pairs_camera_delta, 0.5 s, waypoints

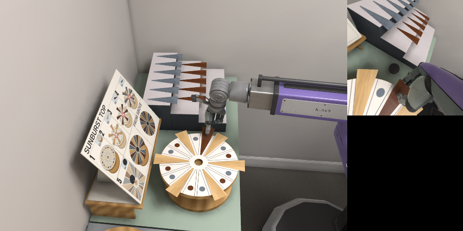R 138 57 1313, -14 93 35, 17 -32 93, 23, tips 14 30 122, 23 66 123, 6 69 122, -8 29 71, -18 31 63. Base. Camera 1109, -4 -72 -69

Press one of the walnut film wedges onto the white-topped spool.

position x=+2 y=+10 z=+13 grip=-1 thumb thumb_x=+0 thumb_y=-1 thumb_z=+0 index index_x=+0 index_y=+1 index_z=-1 middle middle_x=+0 middle_y=-3 middle_z=+1 ring ring_x=-1 ring_y=+2 ring_z=+7 little little_x=+0 little_y=+2 little_z=+7
